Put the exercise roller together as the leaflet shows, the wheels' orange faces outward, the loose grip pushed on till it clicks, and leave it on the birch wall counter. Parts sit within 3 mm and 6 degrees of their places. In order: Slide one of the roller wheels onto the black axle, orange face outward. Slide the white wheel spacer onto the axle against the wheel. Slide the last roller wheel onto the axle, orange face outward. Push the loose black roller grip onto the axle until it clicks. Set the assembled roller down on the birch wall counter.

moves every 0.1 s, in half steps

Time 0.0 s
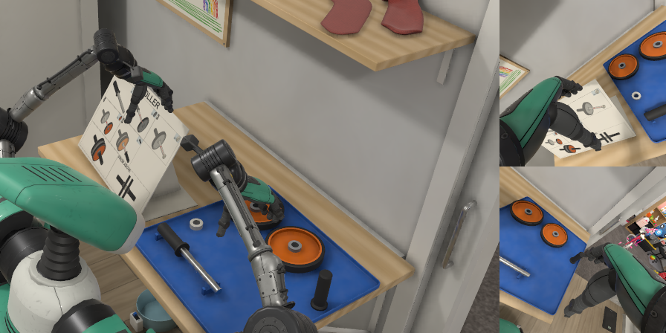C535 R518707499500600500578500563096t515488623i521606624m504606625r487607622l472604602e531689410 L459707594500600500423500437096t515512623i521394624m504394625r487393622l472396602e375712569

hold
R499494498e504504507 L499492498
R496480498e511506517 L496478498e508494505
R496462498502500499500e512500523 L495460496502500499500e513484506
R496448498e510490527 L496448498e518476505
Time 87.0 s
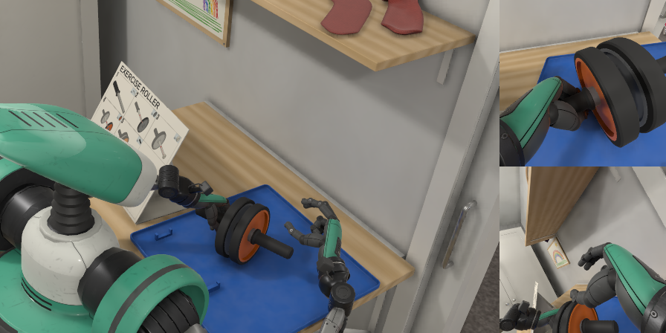C535 R549722526430509571558449563048t515516624i524578625m507578625r490541566l479539560e533752405 L511775565537588471439500421000t515454621i522448624m504454622r488448619l471450609e393746553

Ll500499500
hold
Lm501503499
L499498499t501483492i497515493m501502499l500501500
L499498499501500499500t500494498i499506498m500501500l500501500
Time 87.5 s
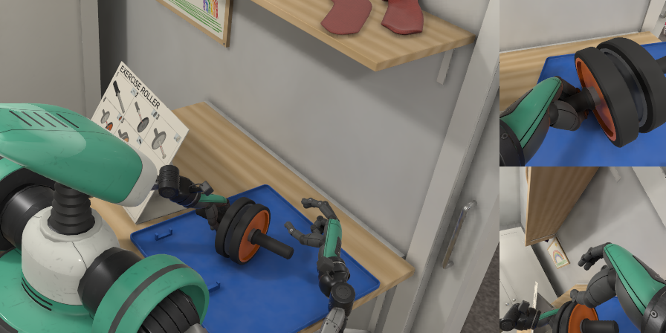C535 R549722526430509571558449563048t515516624i524578625m507578625r490541566l479539560e533752405 L512775565537588471439500421000t515454621i523448624m504454622r488448619l471449609e393746553

Lt500501500i500499500m500500499l501500500
Lm500499500r500498500l500498500
Lt499501500i500499500m499497500r500497500
Lt499502500i500499499m499496500r500496500l499498500
Lt499506501i500495500m499492501r500494501l499495500
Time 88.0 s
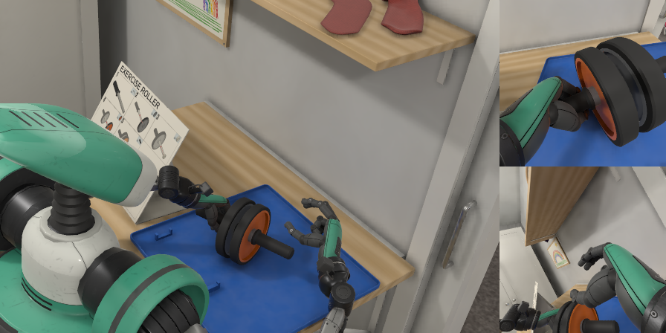C535 R549722526430509571558449563048t515516624i524578625m507578625r490541566l479539560e533752405 L512775565538588472439501421000t516456621i523445624m504452622r488445619l471448609e393746553

Lt499518502i500487500m499484502r500494501l500486500
Lt499528502i500480500m499483502r500489501l500481500
Lt500525502i498479501m500478502r500485501l501478500
Lt500518501i498484501m501484502r500480501l502482500
Lt500508501i498492501m501485501r500484501l501487500
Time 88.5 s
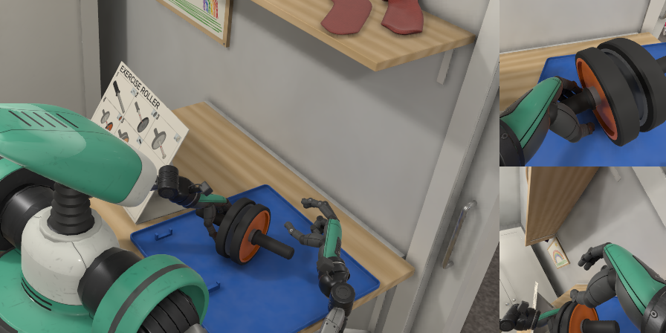C535 R549722526430509571558449563048t515516624i524578625m507578625r490541566l479539560e533752405 L511774565538588471439501421047t515485624i522421625m503426625r488427621l471423609e393746553

Ll501493500
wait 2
Lt501500500
hold
L497494503
L494486505
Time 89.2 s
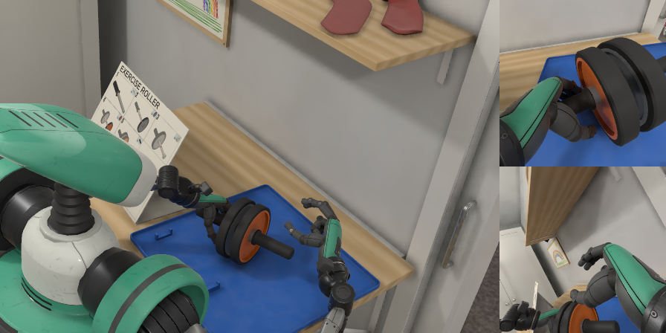C535 R549722526430509571558449563048t515516624i524578625m507578625r490541566l479539560e533752405 L511774565538588471439500421056t515489624i521418625m503418625r488418622l472415609e393746553

L490474509
L485464510
L481454512
L479448516
L478442517
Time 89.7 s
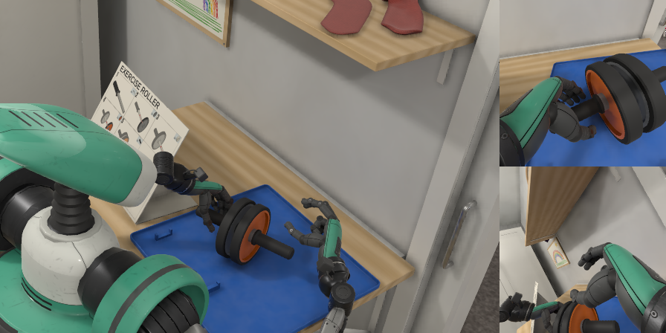C535 R549722526430509571558449563048t515516624i524578625m507578625r490541566l479539560e533752405 L508766568538588472439501421056t515489624i521418625m503418625r488418622l472415609e390742556

L478434517
L478424514
L481416514
L482418513
L485426510
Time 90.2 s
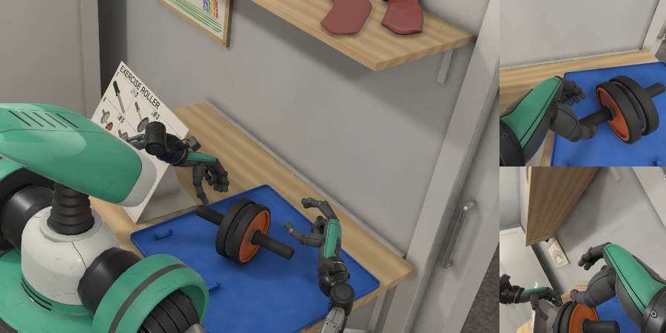C535 R549722526430509571558449563048t515516624i524578625m507578625r490541566l479539560e533752405 L502746572538588472439501421056t515489624i521418625m503418625r488418622l472415609e389735560

L490452506
Le500486506
hold
hold
hold
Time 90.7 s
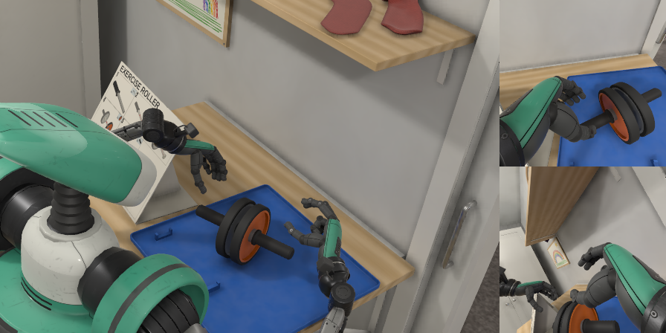C535 R549722526430509571558449563048t515516624i524578625m507578625r490541566l479539560e533752405 L501740573538588471439500421056t515489624i521418625m503418625r488418622l472415609e389732561

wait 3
L503500500
hold
L500500500
hold
hold
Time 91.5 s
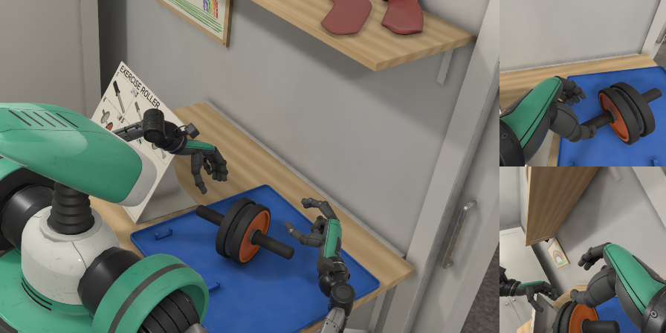C535 R549722526430509571558449563048t515516624i524578625m507578625r490541566l479539560e533752405 L501741573538588471439500421056t515489624i521418625m503418625r488418622l472415609e389732561

hold
hold
hold
hold
hold
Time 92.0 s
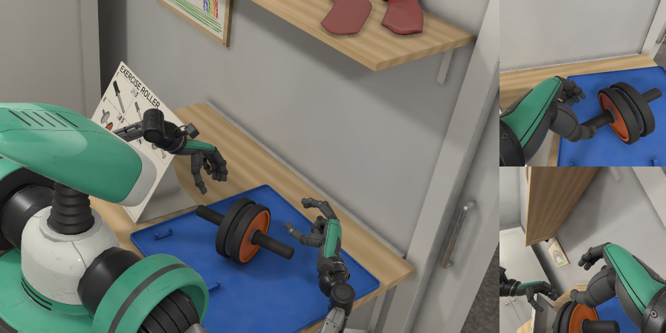C535 R549722526430509571558449563048t515516624i524578625m507578625r490541566l479539560e533752405 L501741573538588471439500421056t515489624i521418625m503418625r488418622l472415609e389732561

hold
hold
hold
hold
hold
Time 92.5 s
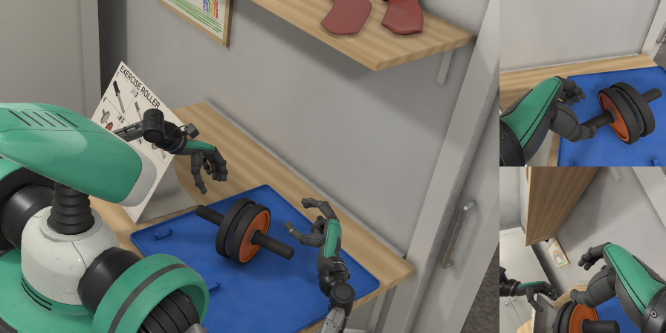C535 R549722526430509571558449563048t515516624i524578625m507578625r490541566l479539560e533752405 L501741573538588471439500421056t515489624i521418625m503418625r488418622l472415609e389732561

done
